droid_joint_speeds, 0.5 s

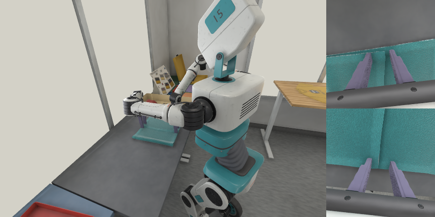R joints 111 -5 -127 100 -74 54 62, 366 20 25, 4 -7 -100, 52 -85 8, 42. L joints 86 23 -101 62 94 -74 70, 592 161 24, 4 -6 -100, 52 -85 7, 42. Torso joints 323. Base. Camera -271 631 676, 69 -54 -47, -64 -77 -6

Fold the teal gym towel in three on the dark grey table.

[0.16, 0.10, 0.07, 0.08, 0.08, 0.14, -0.06, 0.68, 0.09, -0.01, 0.09, 0.02, 0.03, -0.06, 0.02, 0.67, 0.000, 0.000, 0.000, 0.000]
